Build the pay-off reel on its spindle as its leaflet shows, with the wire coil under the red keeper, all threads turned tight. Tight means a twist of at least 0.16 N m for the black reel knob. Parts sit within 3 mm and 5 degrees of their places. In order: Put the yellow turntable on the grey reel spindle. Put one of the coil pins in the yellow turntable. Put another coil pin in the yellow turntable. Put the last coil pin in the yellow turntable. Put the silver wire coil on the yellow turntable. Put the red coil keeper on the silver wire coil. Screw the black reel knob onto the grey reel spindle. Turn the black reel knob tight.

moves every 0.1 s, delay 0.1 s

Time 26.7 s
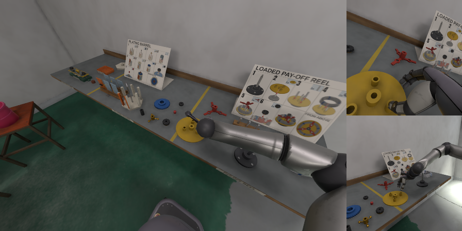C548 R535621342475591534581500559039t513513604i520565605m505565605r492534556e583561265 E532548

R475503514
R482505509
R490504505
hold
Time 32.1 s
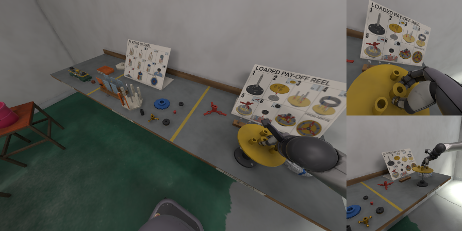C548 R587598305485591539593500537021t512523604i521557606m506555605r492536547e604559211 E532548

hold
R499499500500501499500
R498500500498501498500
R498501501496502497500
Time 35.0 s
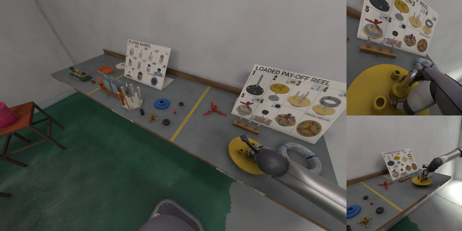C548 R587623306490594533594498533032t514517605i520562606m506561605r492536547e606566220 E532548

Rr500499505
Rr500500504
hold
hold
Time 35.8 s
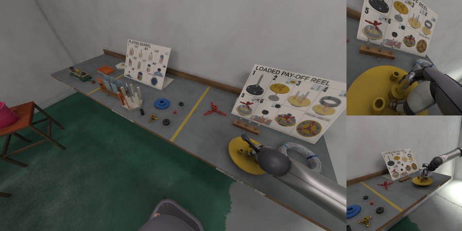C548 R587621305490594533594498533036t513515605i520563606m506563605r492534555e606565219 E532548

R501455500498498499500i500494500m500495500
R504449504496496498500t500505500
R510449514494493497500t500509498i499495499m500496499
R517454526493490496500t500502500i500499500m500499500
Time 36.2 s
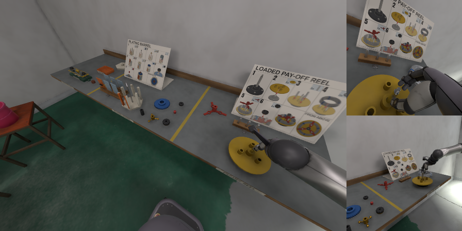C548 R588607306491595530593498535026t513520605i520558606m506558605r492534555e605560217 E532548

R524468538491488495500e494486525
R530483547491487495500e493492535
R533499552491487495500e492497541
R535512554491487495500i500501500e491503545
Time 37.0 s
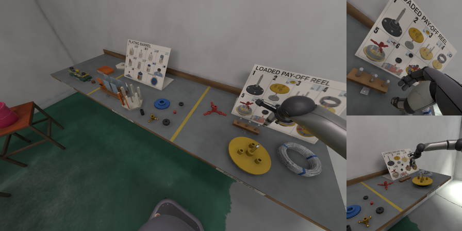C548 R607604334496600507580499560024t513521605i520558606m506558605r492534555e599556239 E532548

R519534529494491496500
R512528519496493497500
R506517510498496497500
hold
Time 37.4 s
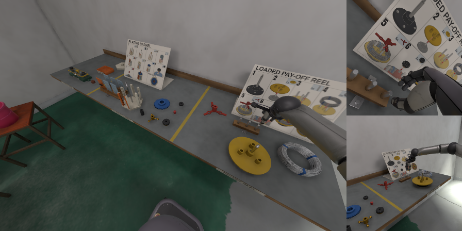C548 R614615343499600500573501568024t513521605i520558606m506558605r492534555e595562251 E532548

hold
hold
hold
R499502499
R499505499
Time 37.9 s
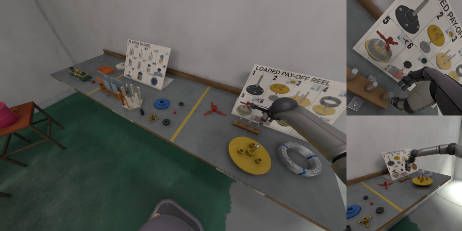C548 R614616344500600500573500569024t513521605i520558606m506558605r492534555e594563252 E532548

R498512499
R498518499
R498523499
R498525500t500504500i500494500m500496500
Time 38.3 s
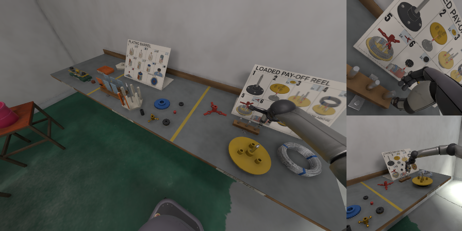C548 R614620344500600500573500569024t513521605i520558606m506558605r492534555e594565253 E532548

R499520500501500500500t500505500m500495500
R499514500t500505500i500493500
Rt500505500i500493500m500495500
Rt500505500i500493500m500495500
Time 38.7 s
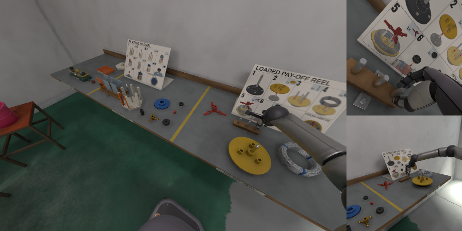C548 R614627344500600500573500569015t513525605i520552606m506553605r492534555e594568253 E532548

Rt500505500i500493499m500495500
Rt499500500m500495500
Ri499498499m500495500
Rt500500499m500495500
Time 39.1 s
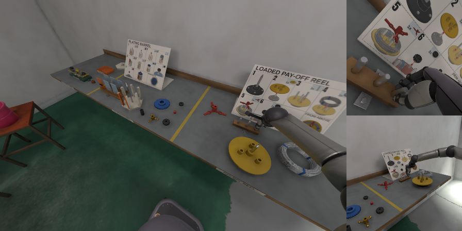C548 R614627344500600500573500569007t513528605i521547606m506548605r492534555e594568253 E532548

R499497500t501504499i499498500m499500500
R499493500t501509498i499496499m499499499
R498484498t501512497i499494498m499498498r500500497
R496472494
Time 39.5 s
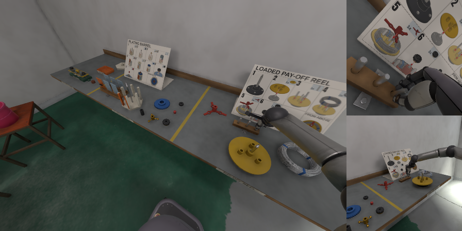C548 R614627344500600500573500569006t512528605i520547606m505546606r492534555e594568253 E532548

R492462486m500496498
R486456475r500500498e511478474
R481456464r500500498e514478464
R476459454i498493497r500500498e516481454
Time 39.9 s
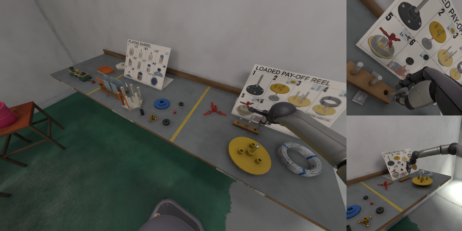C548 R612617340500600501573499569004t512529604i521546606m505546605r492534552e596562248 E532548

R472465446499500501500t502511497m500496498r500500498
R470470442t502512496i498492497r500500498
R468477439r500501498
R468485438499501500500r500501498
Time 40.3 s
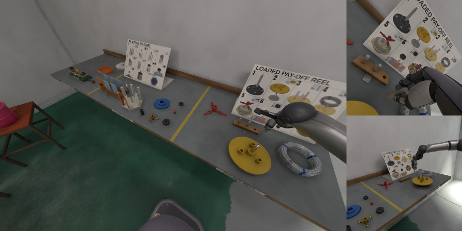C548 R605605325500600501573500569004t512530605i520546606m505545605r492534550e601556233 E532548

R469497440
R472509446
R477518457m500495498r500501499
R483522470
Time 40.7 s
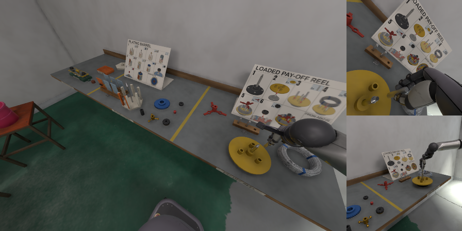C548 R595603305500600501573499568003t512530604i521546606m505546605r492535548e604556217 E532548

R490518483
R495511492
Rt501509497i498493497m500496498
Rt501507498i498493498m500497498
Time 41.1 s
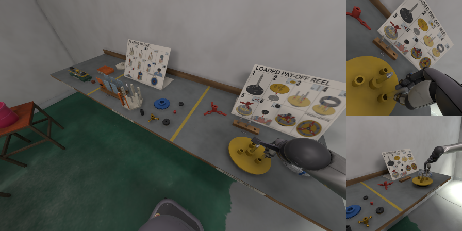C548 R591609297500600500573500568003t512530604i521546606m505545605r492536547e604559212 E532548

hold
Ri498494498
hold
R499500501
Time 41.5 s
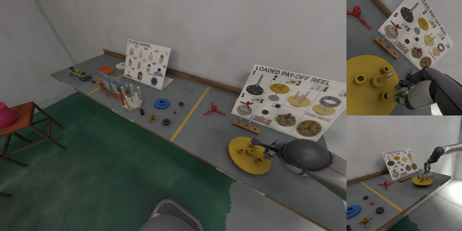C548 R591609297500600500573500568004t512529605i521546606m506546605r492536547e604559212 E532548

R499501501
R499503501
R499504500
R499505500
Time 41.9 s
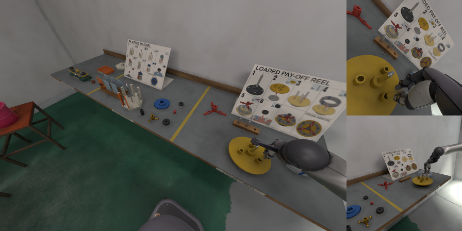C548 R591609297500600500573500568004t512529605i521546606m506546605r492536547e604559212 E532548

R499507500
R499509500
R499511500
R499512501e502508501
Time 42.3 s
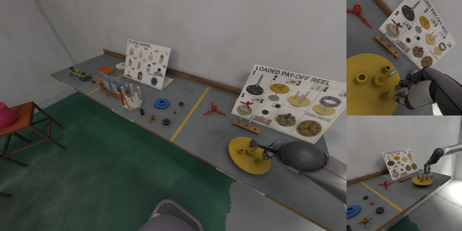C548 R591612297500600500573500568004t512529605i521546606m506546605r492536547e605560212 E532548

R499513501
R500511501
R501508501
R500505501
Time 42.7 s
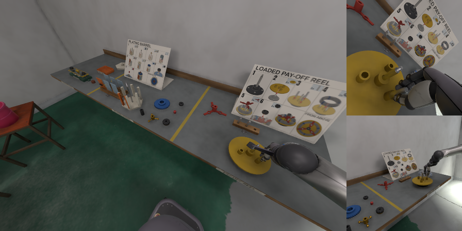C548 R591616298500600500573500568004t512529605i521546606m506546605r492536547e605562213 E532548

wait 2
Rt503510497i498493497
Rt503511497m499496499
Rt503512496i498492497m499496498
Rt501506498i499496499m500498499
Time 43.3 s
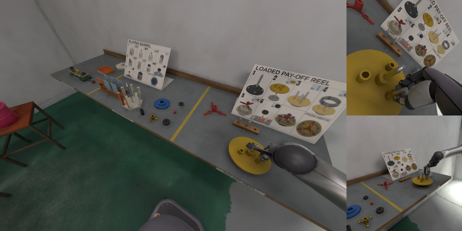C548 R592617298500600500573500568004t512529605i520545605m505545605r492536547e605562213 E532548

R500500500t500499500i500500501m501501500
Rt500498500i500502500m501502500
Rt500497500i500503499m500503500
R499499500t500496500i500506500m500504500
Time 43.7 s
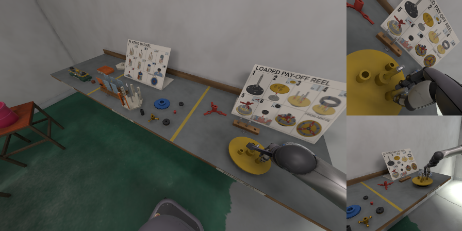C548 R592617298500600500573500568007t512527605i521547606m506546605r492536547e605562213 E532548

Rt500493500i501511499m500509500r500499502
Rt501495500i499509500r500499504
Rt501498500m500506501r500499504
Ri499501500r500499505
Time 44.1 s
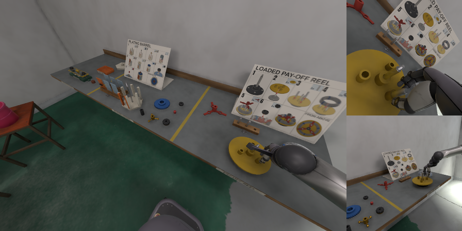C548 R592617298500600500573500568022t512521605i521556605m506555605r492535550e605562213 E532548

Rr500499504
R499494501m500501500r500499504
R499487501t500499500i500501500m500502500
R501474506
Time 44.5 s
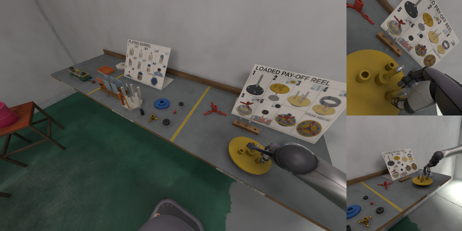C548 R592616298500600500573500568022t512522605i520556605m506556605r492534555e605562213 E532548

R502464513
R506460527
R508463540
R512474553
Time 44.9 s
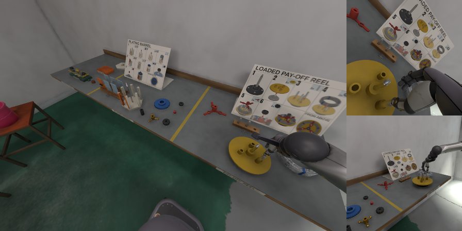C548 R593606303500600500573500568024t512521605i520558605m506558606r492534555e604558215 E532548

R514485561
R515496565e487496555
R515505566e485504557
R514514565501499500500
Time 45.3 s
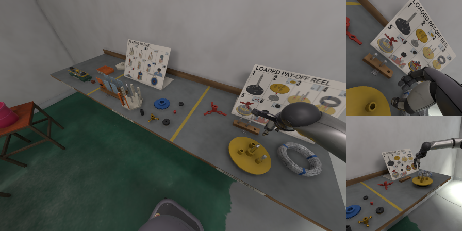C548 R598601322500600499573501568025t512521605i520558605m506558606r492534555e601553230 E532548

R514521564
R513528557
R511533549
R508532536
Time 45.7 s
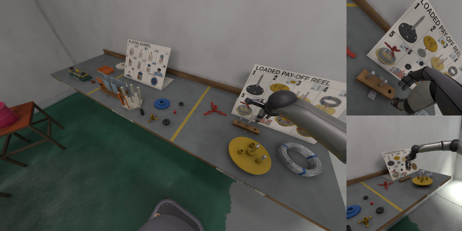C548 R602608342499600499573502569025t512521605i520558605m506558606r492534555e595557248 E532548

R505527523
R502517511
hold
hold
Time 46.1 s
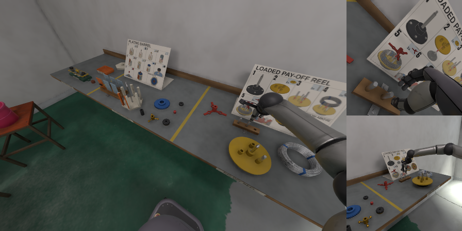C548 R604616350499600500573501569025t512521605i520558605m506558606r492534555e590563258 E532548

hold
R499500500
hold
R499500500
R499502499500500499500
R499507499
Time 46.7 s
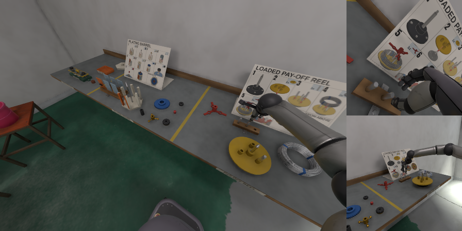C548 R604616350499600500573501569025t512521605i520558605m506558606r492534555e590563258 E532548

R499514499
R499520499
R499524499
R499523499t500506500i500494500m500494500
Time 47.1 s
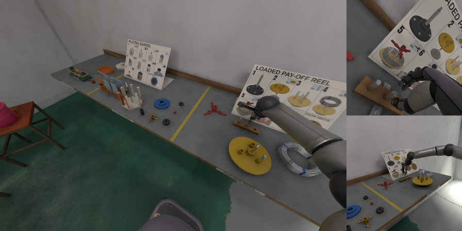C548 R605620350500600500573500569025t512521605i520558605m506558606r492534555e590565258 E532548

R499518499
R499510500i500494500m500494500
Rt500505500i500494500m500494500
Rt500505500i500494500m500494500
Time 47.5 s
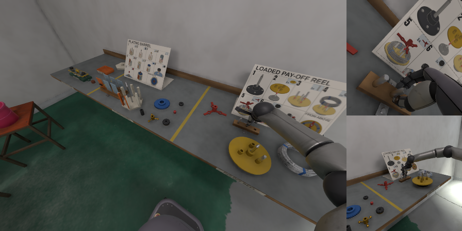C548 R605627350500600500573500569014t512526605i520552606m506553606r492534555e590568259 E532548

Rt500505500i500494500m500494500
Rt500502500i500495500m499494500
Rt501503499i499497499m499498499
R498498500t501508497i499496498m499498498r500500499
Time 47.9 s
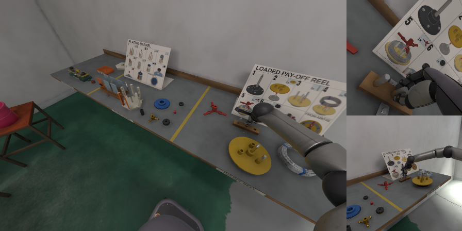C548 R605627350500600500573500569006t512528605i521548606m506546606r492534555e590568259 E532548

R498495500t502513496i498495498m500497498r500500498
R498489499t502514495i498493497m500496498
R498480498500502499500t502512496i498492497r500500498
R497472495500505500500i498491497r500500498
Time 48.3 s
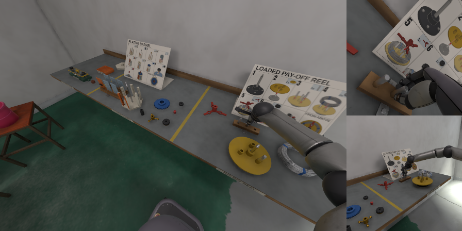C548 R604626350500600500573500569004t512531604i520548606m505545605r492534554e590567259 E532548

R495466488500511500500r500500498
R492464480500516500500r500500498
R489467472500520500500
R487472465500523500500r500500498e507481483
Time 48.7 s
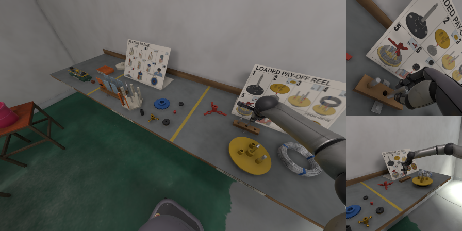C548 R603617347500600500579500561003t512531604i520548606m505545605r492534551e590562257 E532548

R485478460500524500500
R485482457500524500500
R484487456500524499500i498491496r500501498
R483491455500524500500
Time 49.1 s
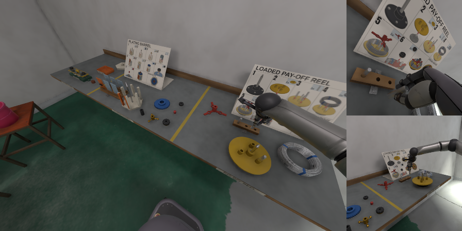C548 R599609335500600501592500539003t512531604i520548606m505545605r492534550e593556251 E532548

R483496457499524500500
R485501459499523500500
R488505468499518500500r500501499
R492506477499513500500
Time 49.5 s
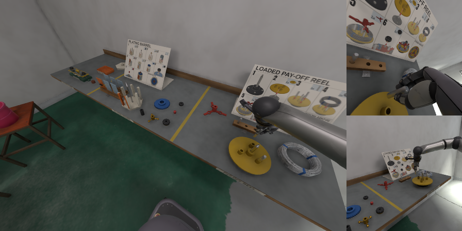C548 R595607321500600501599500514003t512531604i520548606m505545605r492535548e595552246 E532548

R495505487499508500500
hold
hold
R498499500
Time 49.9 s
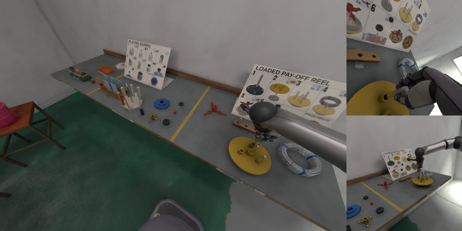C548 R593609315500600500600500502003t512531604i520548606m505545605r492536547e595552245 E532548

hold
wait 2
R499500500
R499501500
R499503500
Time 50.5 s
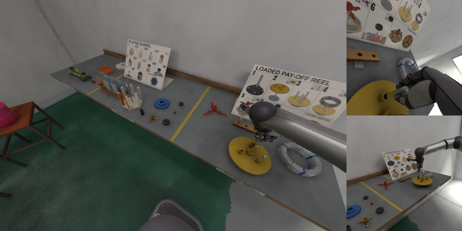C548 R593609315500600500600500502003t512531604i520548606m505545605r492536547e595552245 E532548

R499504500
R499505500
R498506500
R497508500
